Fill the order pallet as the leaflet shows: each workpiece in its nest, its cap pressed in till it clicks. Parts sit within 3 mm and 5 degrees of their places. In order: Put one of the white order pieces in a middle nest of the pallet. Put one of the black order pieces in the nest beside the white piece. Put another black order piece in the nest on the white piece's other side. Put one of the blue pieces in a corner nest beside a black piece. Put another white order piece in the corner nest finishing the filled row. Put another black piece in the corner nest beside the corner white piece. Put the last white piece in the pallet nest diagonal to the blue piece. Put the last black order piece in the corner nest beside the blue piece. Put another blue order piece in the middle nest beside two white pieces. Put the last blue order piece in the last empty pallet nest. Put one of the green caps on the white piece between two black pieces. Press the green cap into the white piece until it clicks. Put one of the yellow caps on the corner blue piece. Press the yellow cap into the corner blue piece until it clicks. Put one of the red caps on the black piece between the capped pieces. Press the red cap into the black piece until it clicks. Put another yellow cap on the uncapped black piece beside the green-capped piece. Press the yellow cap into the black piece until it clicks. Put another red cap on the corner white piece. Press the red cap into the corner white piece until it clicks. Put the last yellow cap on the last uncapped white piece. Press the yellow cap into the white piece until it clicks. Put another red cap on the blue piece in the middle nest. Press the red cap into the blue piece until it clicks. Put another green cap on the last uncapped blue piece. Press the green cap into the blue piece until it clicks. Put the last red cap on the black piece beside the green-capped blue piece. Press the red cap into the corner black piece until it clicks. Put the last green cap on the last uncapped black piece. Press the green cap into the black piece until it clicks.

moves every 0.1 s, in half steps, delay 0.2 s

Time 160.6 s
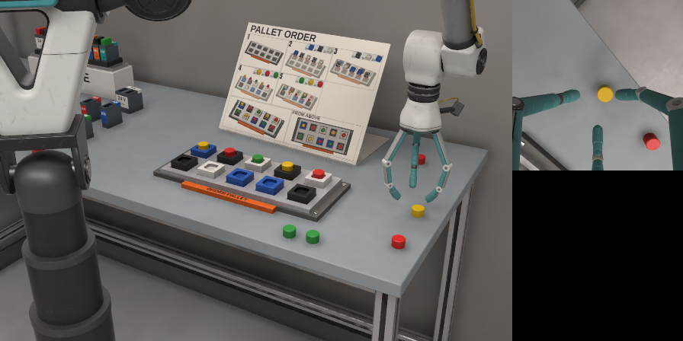C527 R580657530500600500480500402057t500466700i530517700m470518699e553510483

hold
hold
R496522498t500503500i497499500m502498500
R494544500t500509500i492496500m507496500
R494546500t500512500i489494500m510494500
Rt500512500i489494500m511494500
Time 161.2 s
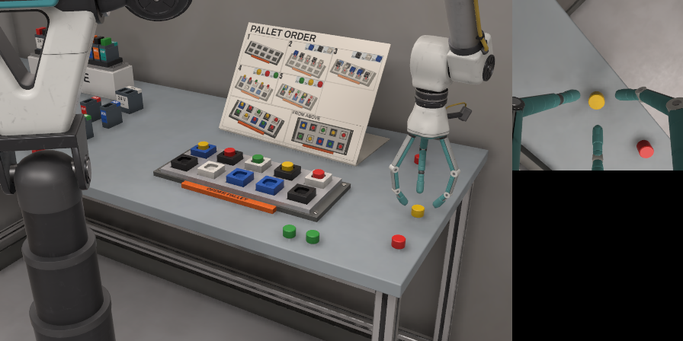C527 R581659529500600500480500402053t500467700i529517700m471517700e554513484

Rt500512500i489494500m510494500
Rt500505500i495497500m510494500
R496498500t500506500i495497500m504498500
Rt500504498i495497498m504498498
Rt500508497i490494496m508495496
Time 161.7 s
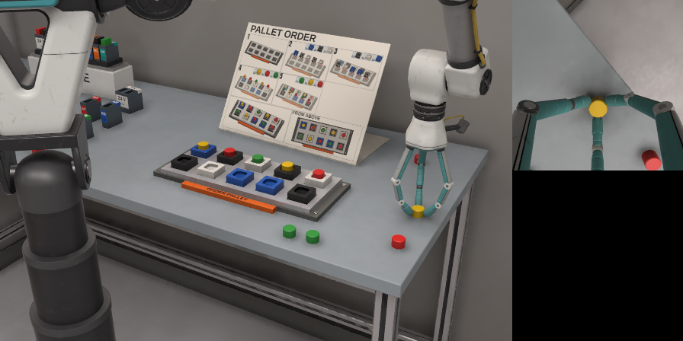C527 R581664529500600500480500402023t500483700i516509700m484509700e555516485

Rm509494496
hold
R498494500m509495497
R496478500i490494497m510495497
R492458499
R470434504t500507498i490494496e489462481
